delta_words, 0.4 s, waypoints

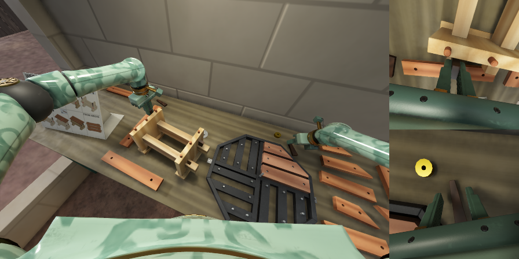R 512 577 357, 2 91 41, 100 0 -4, 40. L -220 456 459, 0 100 0, -52 1 -85, 11. Base. Camera 615, 0 79 61, 100 0 0

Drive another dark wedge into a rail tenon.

R down 22 away 4 L right 2 down 36 tipaway 0 close 11 B500500500
